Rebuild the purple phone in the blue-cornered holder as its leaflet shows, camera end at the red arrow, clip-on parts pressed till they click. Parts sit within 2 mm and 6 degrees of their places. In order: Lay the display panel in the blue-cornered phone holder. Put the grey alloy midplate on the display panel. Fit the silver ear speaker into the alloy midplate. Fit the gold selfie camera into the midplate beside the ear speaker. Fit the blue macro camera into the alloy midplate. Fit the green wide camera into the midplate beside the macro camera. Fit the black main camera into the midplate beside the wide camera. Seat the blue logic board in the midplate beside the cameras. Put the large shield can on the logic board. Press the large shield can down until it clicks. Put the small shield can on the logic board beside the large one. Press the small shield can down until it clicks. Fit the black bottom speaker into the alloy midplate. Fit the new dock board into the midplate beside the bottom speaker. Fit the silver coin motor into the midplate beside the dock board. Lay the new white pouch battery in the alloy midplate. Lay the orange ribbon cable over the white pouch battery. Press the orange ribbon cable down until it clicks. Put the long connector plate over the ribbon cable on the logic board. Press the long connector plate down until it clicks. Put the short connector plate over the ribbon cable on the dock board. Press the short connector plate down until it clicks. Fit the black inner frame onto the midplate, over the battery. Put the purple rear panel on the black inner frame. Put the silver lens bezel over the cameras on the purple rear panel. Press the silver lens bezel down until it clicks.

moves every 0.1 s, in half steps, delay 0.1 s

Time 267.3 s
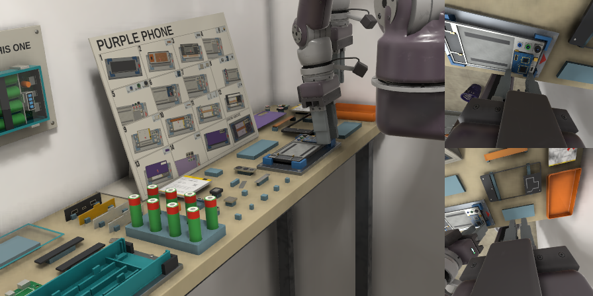C519 R561573570500600500556500583012e585456545 L548597531511599492555500584033e550480499

hold
L500500498500502500510
L500500498500502500503
hold
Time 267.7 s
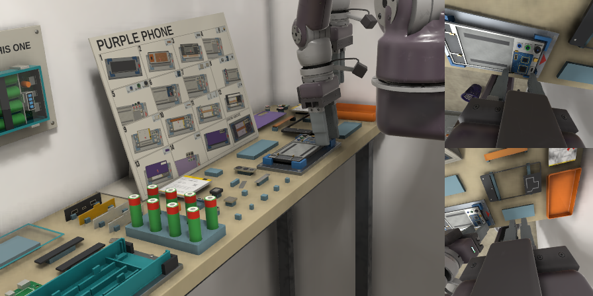C519 R561573570500600500556500583012e585456545 L548597532512599492555500583043e550480499

L499498496
L500498494
L502498499
L503498503
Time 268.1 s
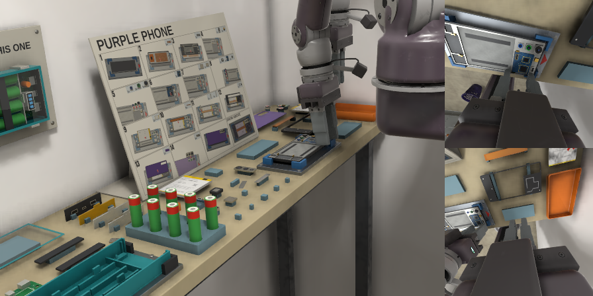C519 R561573570500600500556500583012e585456545 L548597531512599492555500583036e550480499

hold
L499496496
L500492494
L501488496
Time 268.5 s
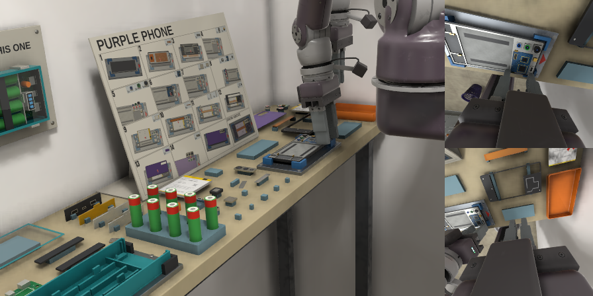C519 R561573570500600500556500583012e585456545 L548597531512599492555500583036e550480499

L500490498
hold
hold
L499488496500502500500
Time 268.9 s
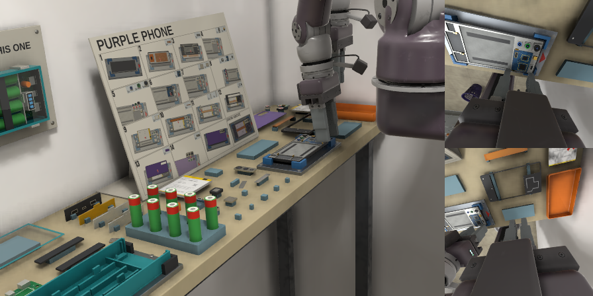C519 R561573570500600500556500583012e585456545 L548596531512599492555500583036e550479499

L498478493502508500496
L488482483501520502500
L477492469501530502500
L466496456501534502500
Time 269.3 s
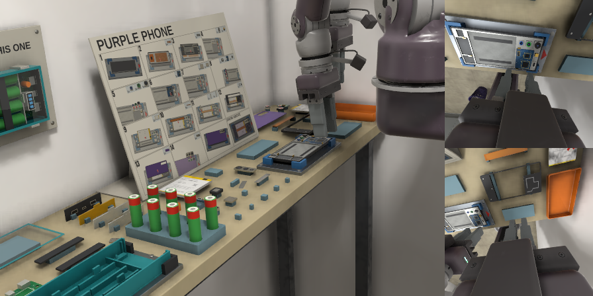C519 R561573570500600500556500583012e585456545 L546592529510599492564500577032e550476497

L458498446501536502500
L453500441501536502500
L450500442503536503500
L451498440503536503500
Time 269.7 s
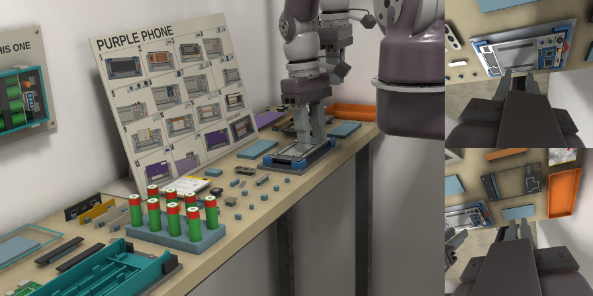C519 R561573570500600500556500583012e585456545 L537592518507599492582499557032e545473492

L453498441501538504500
L453500441501536504500
L452500443503536503500
L450498442503536503500
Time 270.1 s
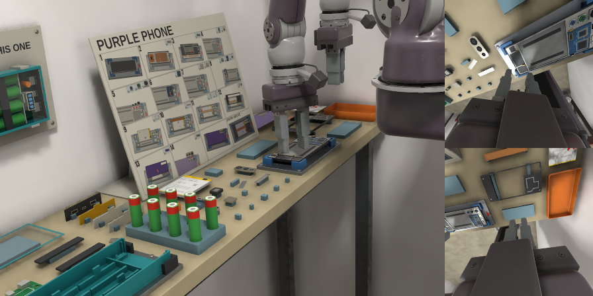C519 R561573570500600500556500583012e585456545 L526592505503600493595499531032e538470486

L450498442501536502500
L451498440501536502500
L453500441501536502500
L452500443501536502500
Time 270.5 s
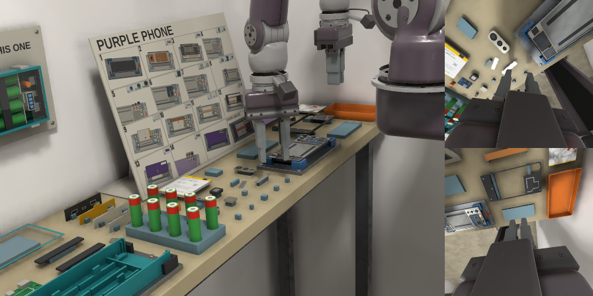C519 R560573570500600500556500583012e585456545 L515592493501600495600500504032e531468479

L452498443502536500500
L450498442502536500500
L452502443501536502500
L456508446502538500500
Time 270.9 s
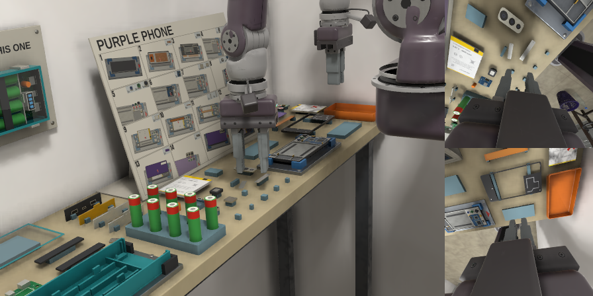C519 R560573570500600500556500583012e585456545 L504593481500600498597499476032e522468470

L460512453502536500500
L468512463502532500500
L476512471502530500500
L485508484502520500500
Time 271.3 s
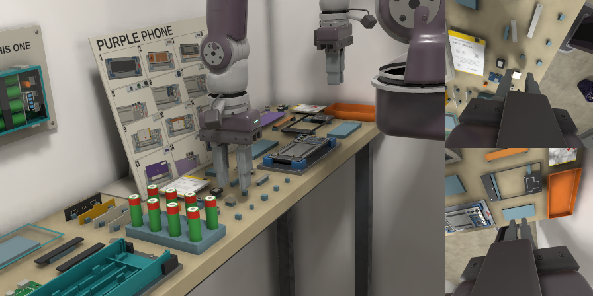C519 R560573570500600500556500583012e585456545 L497595471501600500587499451032e514469463

L494502492500510502500
L499500496500504502500
hold
hold
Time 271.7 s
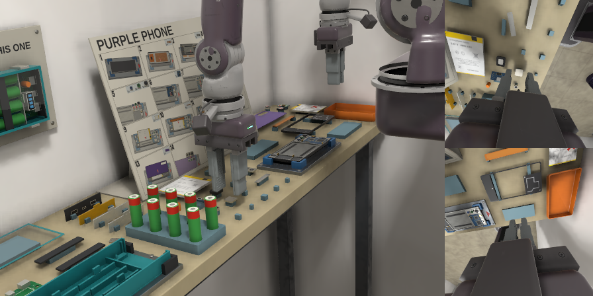C519 R560573570500600500556500583012e585456545 L495596470500600500583500444032e512471461

hold
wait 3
L502492500
L502486500
L504484501
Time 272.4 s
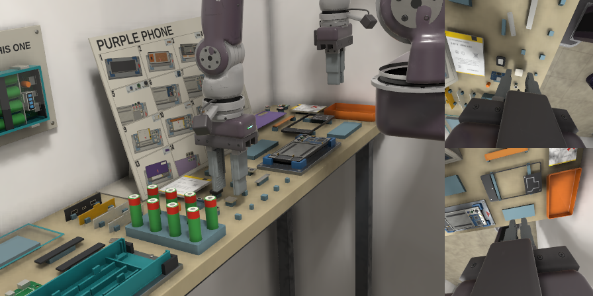C519 R560573570500600500556500583012e585456545 L495596470500600500583500445032e512470461

L507484504
L517488521
L531494541500500500468
L545496561
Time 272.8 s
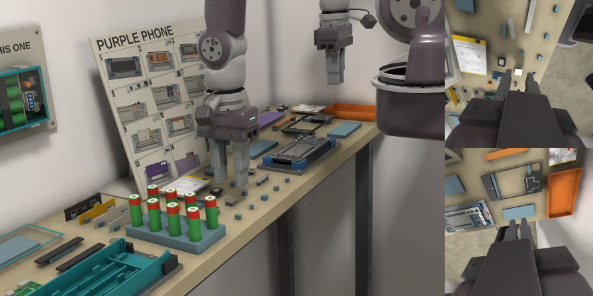C519 R560573570500600500556500583012e585456545 L497593472500600500583500445032e515468462

L557498576
L564498584e542500562
L564498584e545502561
L563500586e546508555
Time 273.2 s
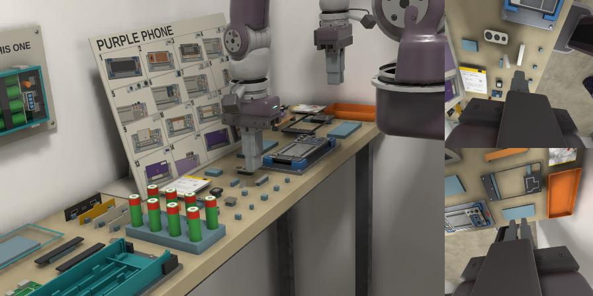C519 R560573570500600500556500583012e585455545 L508592488499600499583500445000e524467474

L563500586e548510549
L564498584e549512545
L564498584503500497500e547514543
L563498586e546516540
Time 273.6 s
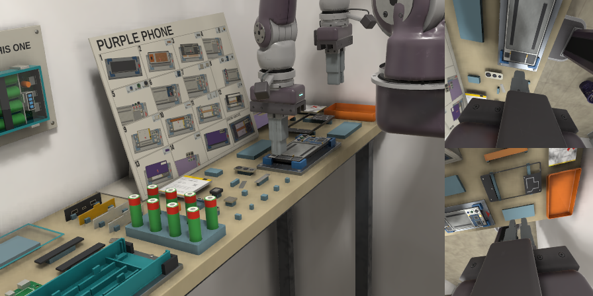C519 R560573570500600500556500583012e585455545 L522593507499600499583501445000e535469486

L561500585e546520540
L559504579e540524537
L553508569e535526533
L542508556e526524527
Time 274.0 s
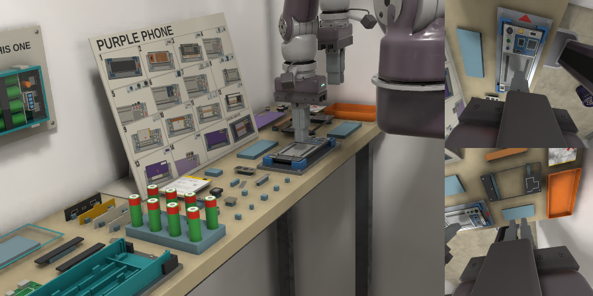C519 R561573570500600500556500583012e585455545 L535593526499600499583500445000e545473494

L529508540e517520521
L517506521e509514513
L508502508e503506505
Le500502502
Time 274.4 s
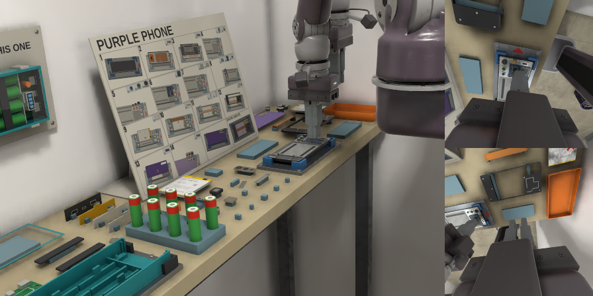C519 R561573570500600500556500583012e585455545 L541595535500600500583500445000e550477499

L500498500
hold
hold
hold
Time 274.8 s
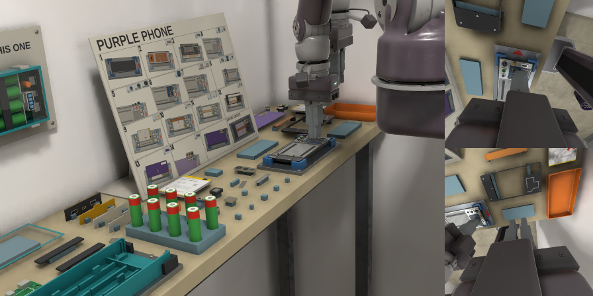C519 R561573570500600500556500583012e585455545 L542595536500600500583500445000e550478499

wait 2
L500502498
L502504499
L502506499
L500506498
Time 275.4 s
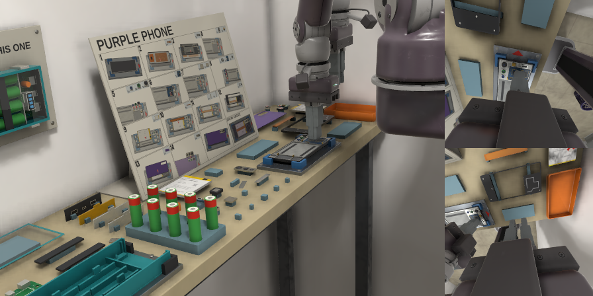C519 R561573570500600500556500583012e585455545 L542596536500600500583500445000e550478500

L500506498
L500504498
L500502498
hold
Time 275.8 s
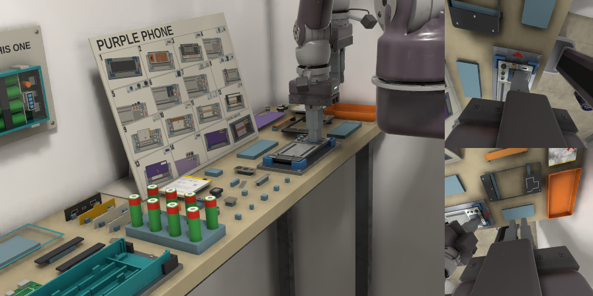C519 R561573570500600500556500583012e585455545 L542598536500600500583500445000e550479500

L499500496
hold
L499500496
L500500494
L501500496
hold
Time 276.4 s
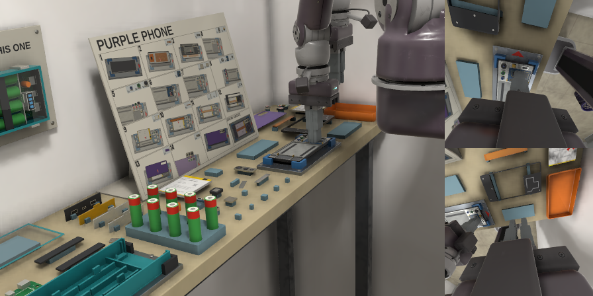C519 R561573570500600500556500583012e585455545 L542598536500600500583500445000e550479500

L502500499
L504500501
L502500500
L500500500
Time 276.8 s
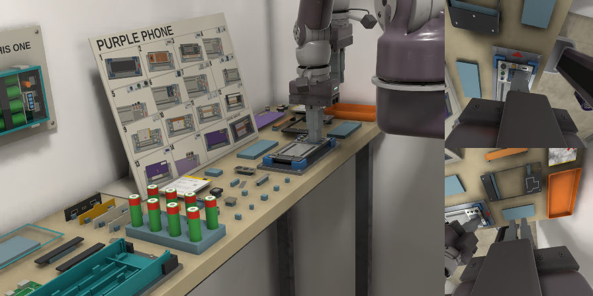C519 R561573570500600500556500583012e585455545 L542598536500600500583500445000e550480500

L498500500
hold
L499500498
L499500496
hold
L501500494
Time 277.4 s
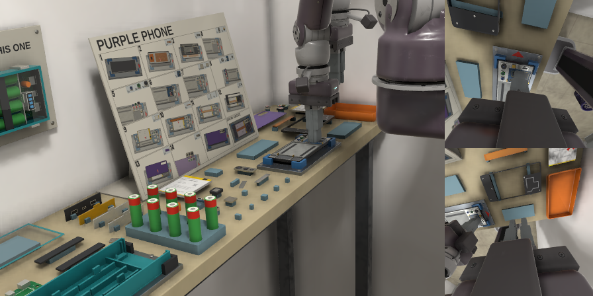C519 R561573570500600500556500583012e585456545 L542598536500600500583500445000e550480500

L503500497
L504500499
L502500500
L500500502
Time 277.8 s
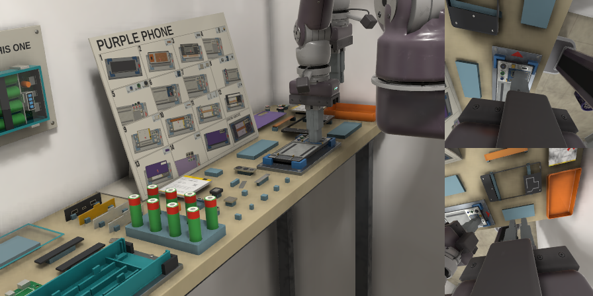C519 R560573570500600500556500583012e585455545 L542598536500600500583500445000e550479500

hold
hold
hold
L498500500
L496500499
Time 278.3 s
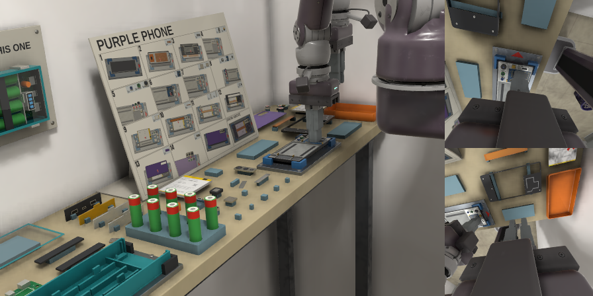C519 R561573570500600500556500583012e585456545 L542598536500600500583500445000e550480501

L497500495
L498500493
L501500494
L503500497
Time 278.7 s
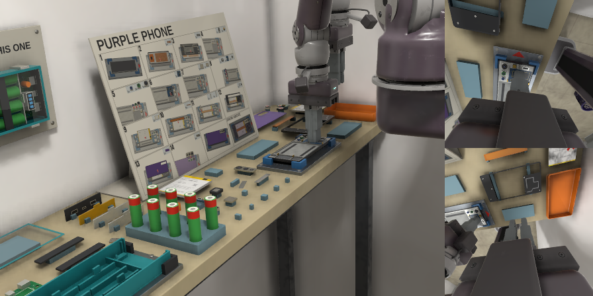C519 R561573570500600500556500583012e585456545 L541598536500600500583500445000e550480500

L502498499
L502496499
L502490499
L501484496
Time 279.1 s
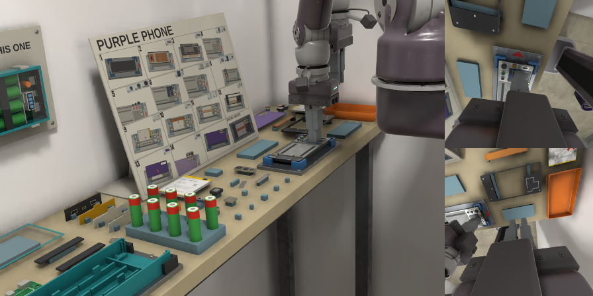C519 R561573570500600500556500583012e585455545 L542598536500600500583500445000e550479500

L499476496
L496474491500500500532
L483482475
L470492455
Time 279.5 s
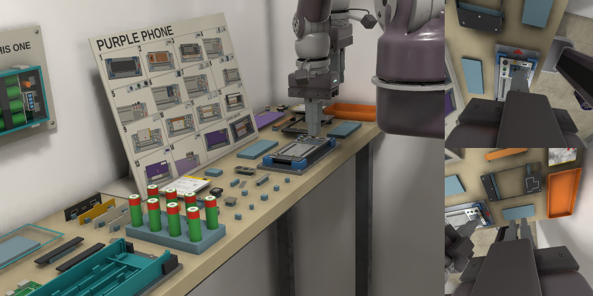C519 R561573570500600500556500583012e585455545 L541593535500600500583500445000e550476498

L454496435
L446498419
L440498411
L439498413
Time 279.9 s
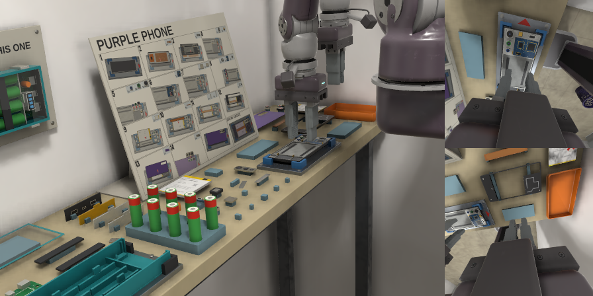C519 R561573570500600500556500583012e585455545 L532592522501600501583500445032e543471492

L440500411
L440500411
L440500411
L438500410
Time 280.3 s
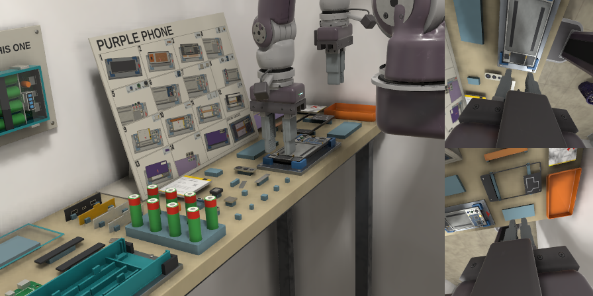C519 R561573570500600500556500583012e585455545 L519592503501600501583500445032e532468483

L440500411
L441502413
L444508418
L448512427497500503500
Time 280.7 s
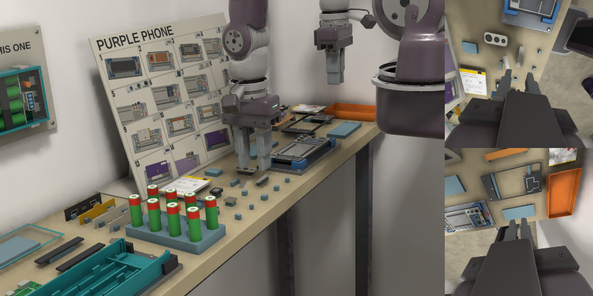C519 R560573570500600500556500583012e585455545 L505593484501600501583500445032e521468470

L459514440
L473514458
L483508475
L493504488
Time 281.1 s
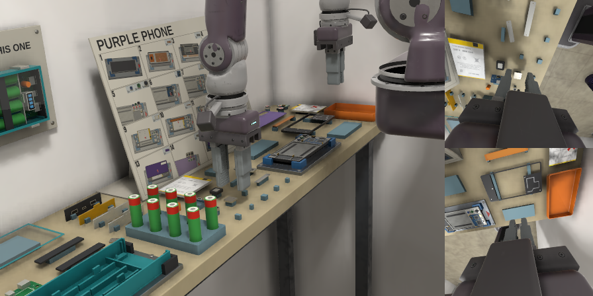C519 R560573570500600500556500583012e585455545 L496596471501600500583500445032e513470462

hold
L500498498
hold
hold
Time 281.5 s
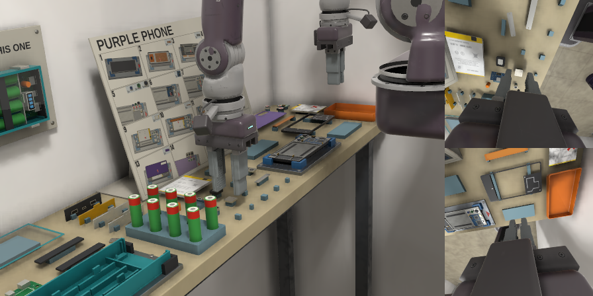C519 R560573570500600500556500583012e585455545 L495596470500600500583500445032e512471461

hold
hold
hold
L500506498500500500493
L500514498
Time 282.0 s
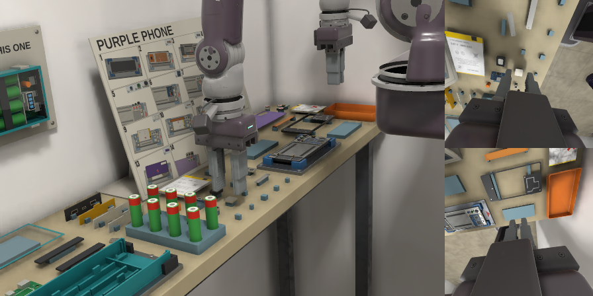C519 R560573570500600500556500583012e585455545 L495596470500600500583500445032e512471461

L502516499
L502514499
L500510498
L500504500
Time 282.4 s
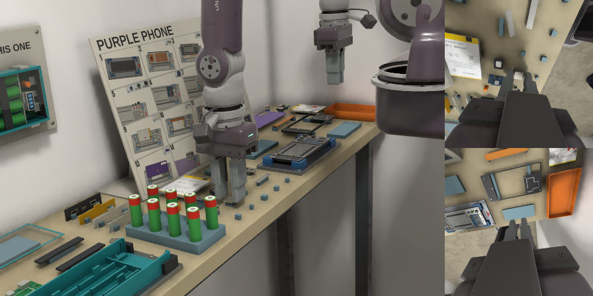C519 R560573570500600500556500583012e585455545 L495600470500600500583500444025e510474462

L500502500
hold
L502498499
L502498499500498500487
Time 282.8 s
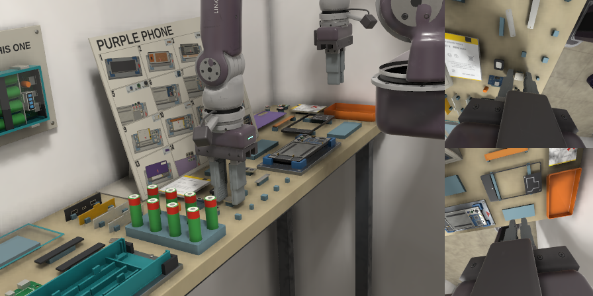C519 R560573570500600500556500583012e585455545 L495601470500600500583500445025e510475463

hold
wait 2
L500498498500500500493
hold
hold
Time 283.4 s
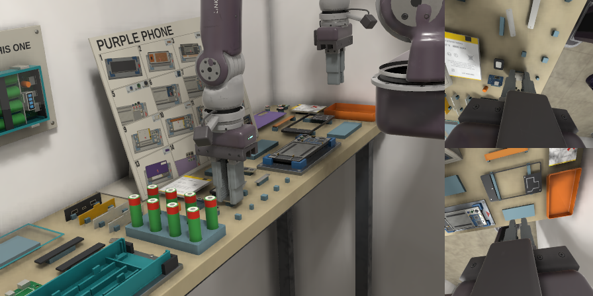C519 R560573570500600500556500583012e585455545 L495601470500600500584500445017e510474463

L502490500
L502482500
L504472501
L507468504
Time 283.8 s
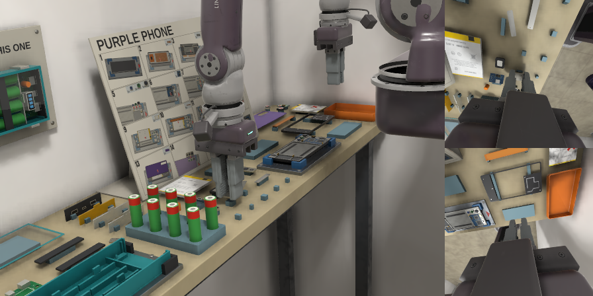C519 R560573570500600500556500583012e585455545 L495598470500600500584500445017e511473462

L518476517
L530488536
Re500500498 L547496559e525494548
L560498575
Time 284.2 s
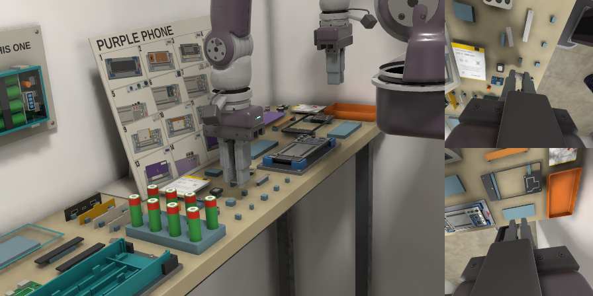C519 R560573570500600500556500583012e585455545 L500594476500600499584500445017e516469464

L566500584
L569500587502502499500
L569498585
L567498585
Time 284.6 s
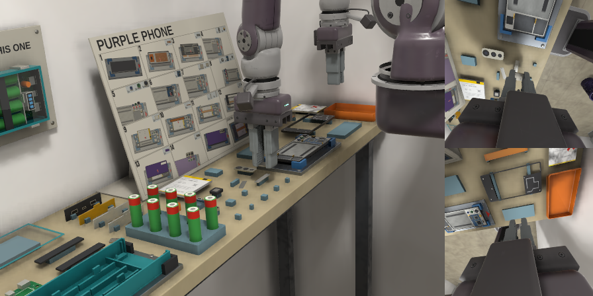C519 R561573570500600500556500583012e585456545 L514594495499600499583500445017e526469478

L567500585
L569500585
L569498587
L567498585
